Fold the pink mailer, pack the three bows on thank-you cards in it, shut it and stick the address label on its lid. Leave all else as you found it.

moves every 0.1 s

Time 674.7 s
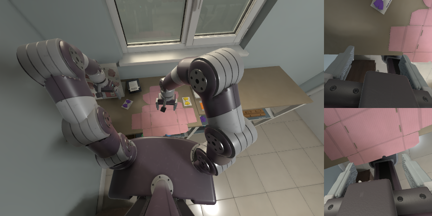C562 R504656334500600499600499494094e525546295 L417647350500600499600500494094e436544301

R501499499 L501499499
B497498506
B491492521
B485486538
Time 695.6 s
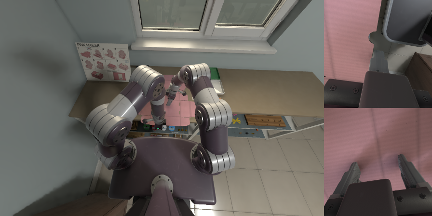C562 R509690372480598501506500600080e530580328 L491693315500600500494500400000e485567308

L501500503
L501500503
L500500504
L500500500
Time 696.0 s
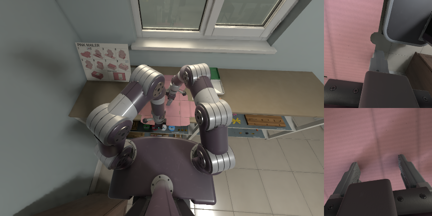C562 R509690372480598501506500600080e530580328 L491693316499600500493500400000e485567309

hold
hold
hold
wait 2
L500499503
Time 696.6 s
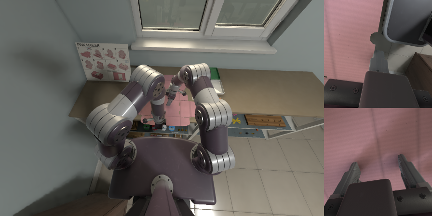C562 R509690372480598501506500600079e530580328 L491693316500600500494500400000e485567308

L501498505
L501495506
L501493506
L501491506
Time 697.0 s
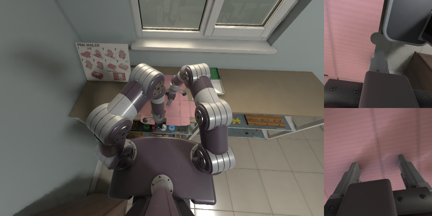C562 R509690372480598501506500600079e530580329 L491692316499600499494499400000e485565309

L501490506
L501488506501500499500
L501486506
L501484507
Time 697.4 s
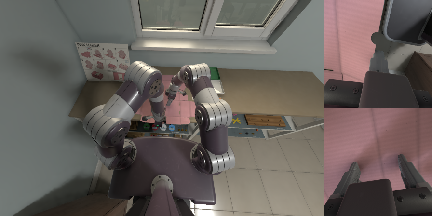C562 R509690372480598501506500600079e530580328 L491687317500600499494499400000e482562307

L501482509
L502480512
L502479516
L502481523
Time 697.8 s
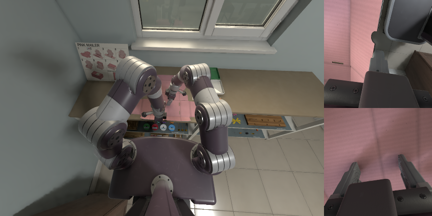C562 R509690372480598501506500600079e530580328 L491679321500600499494499400000e479556304

L503484529
L503492533
L503500535
L502505530
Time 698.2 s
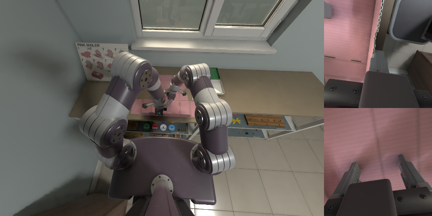C562 R509690372480598501506500600079e530580329 L492675334500600499494499400000e476556308

L502505523
L501505515
L501503508
L500500497
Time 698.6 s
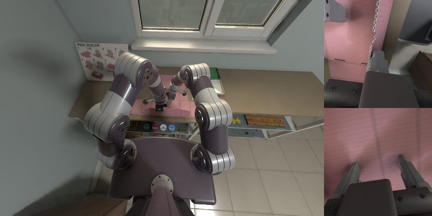C562 R509690372480598501506500600079e530580328 L493676340500600499494499400000e476558311

L499498485
L497501471
L493506460
L482510458
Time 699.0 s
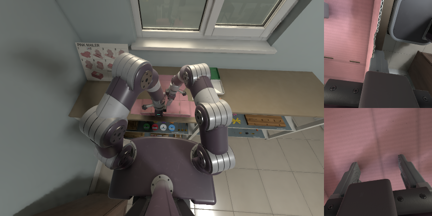C562 R509690372480598501506500600079e530580328 L491677328500600500494500400000e477556306

L470513461
L460514466
L458513473
L473507484
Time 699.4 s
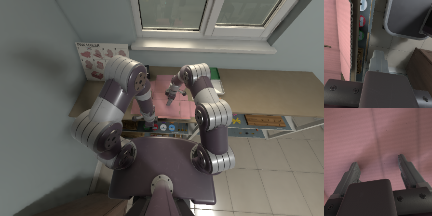C562 R509690372480598501506500600079e530580328 L476683314500600501494501400000e471556305

L491502494
hold
hold
hold
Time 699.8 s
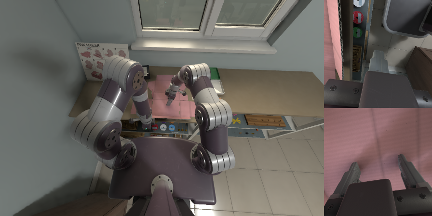C562 R509690372480598501506500600079e530580328 L474683312500600500494500400000e470557306

hold
L500500501500500500540
L500500501500500500540
L500500500500500500540
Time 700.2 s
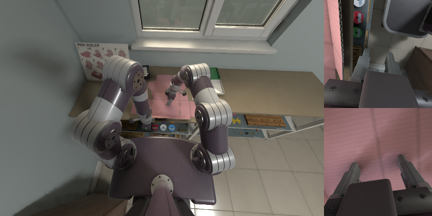C562 R509690372480598501506500600079e530580328 L474683312500600500494500400043e470557306

L500500500500500500540
L500500500500500500537
hold
hold
hold
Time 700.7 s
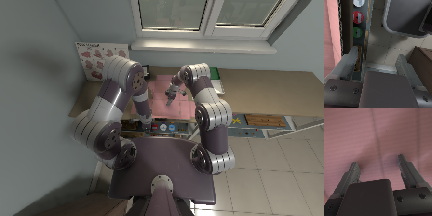C562 R509690372480598501506500600079e530580328 L474683312500600500494500400080e470557306

L489504501
Re499507501 L469510503e480509521
L461513508e470512525
L466512515e471511520
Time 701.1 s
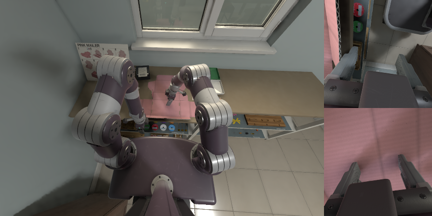C562 R509690372480598501506500600079e530580328 L463687314501600500494500400079e463560313

L479507522e481508513
L492502530e492504511
Re499507501 L502500532e501503511
L508500532e505504508
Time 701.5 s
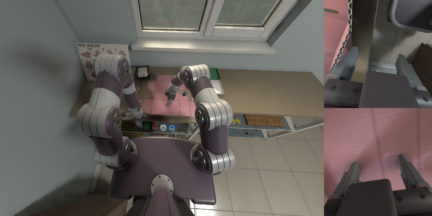C562 R509691372480598501506500600079e530581328 L459690327500600500494500400079e458563319

L515500528e510504502
L523499521e515504500
L527499515e518502500
L529500510500500499500e519502500
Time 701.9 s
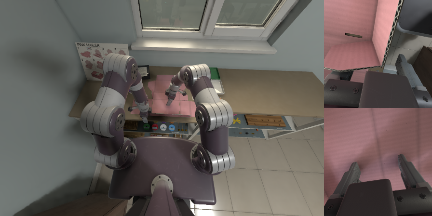C562 R509690372480598501506500600079e530580328 L469689335500600500494500400079e464563319

L528500507500500497500e515502498
L525500505499500495500
L522499505499500493500
L522498506500500492500
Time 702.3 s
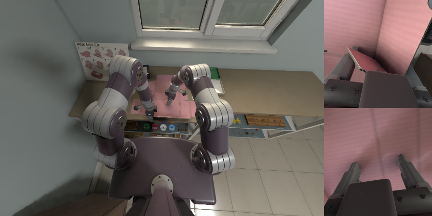C562 R509689372480598501506500600079e530580327 L479688337507600499494500400080e468564318

L518498505500501493500
L509499503500501496500
hold
hold
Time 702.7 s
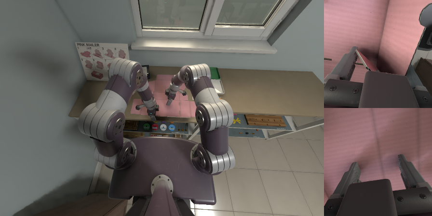C562 R509689372480598501506500600079e530580328 L483688338512599499493500400080e468566316

L500500500500500500490
L500500500500500500490
L500500501500500500460
L500500500500500500490
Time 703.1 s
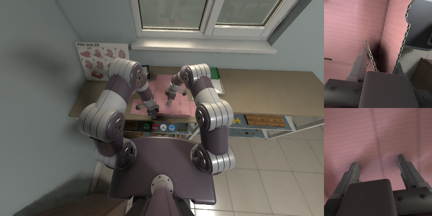C562 R509689372480598501506500600079e530580328 L483688338512599500493501400030e468565316

L500501500500500500460
hold
hold
hold
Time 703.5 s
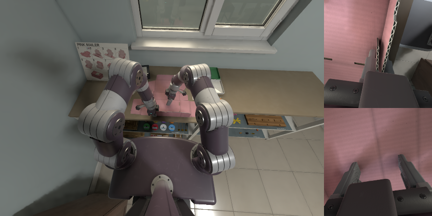C562 R509689372480598501506500600079e530580328 L483688338512599500494501400012e468566316

hold
hold
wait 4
L500500500500500500500
hold
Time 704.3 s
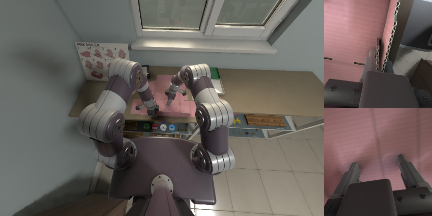C562 R509689372480598501506500600079e530580327 L483688338512599501495501400012e468566316

hold
hold
L500500500499501500540
L500500500500501500540
L500500501500500500540
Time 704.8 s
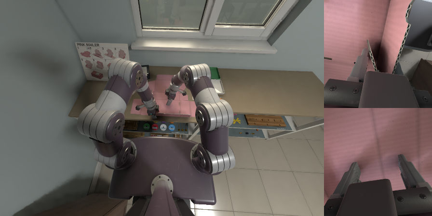C562 R509689372480598501506500600079e530580327 L483688338512599501494501400052e468566315

L500499501500500500533
hold
L500500500
L503500504499500500500
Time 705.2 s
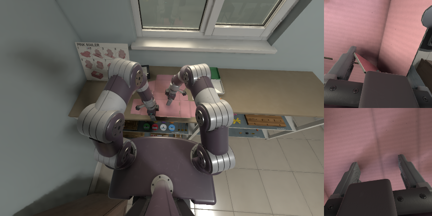C562 R509689372480598501506500600079e530580327 L483688338512599501494502400085e468566315

L509500514498501499500
L517499521499501497500
L524499519500500494500
L529500513500500493500
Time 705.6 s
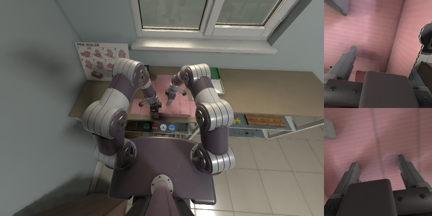C562 R509689372480598501506500600079e530580327 L490688345517599499493500400085e470568318

L532500506500500492500
L528500502500500493500
L515499501
L505499501500499498500
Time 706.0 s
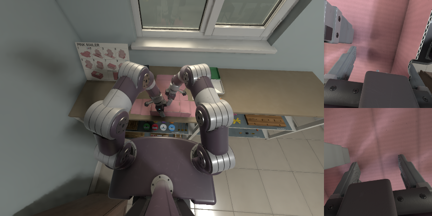C562 R509689372480598501506500600079e530580328 L500688346525597499493500400085e473570318

hold
hold
L500501500
L500504500
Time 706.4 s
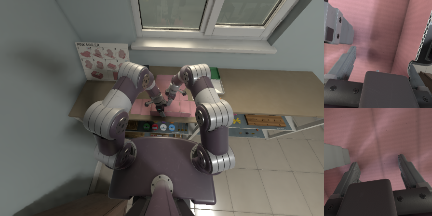C562 R509689372480598501506500600079e530580328 L500688346526597499494500400085e473571318

L500506500
L500507499
L500508499
L500510498
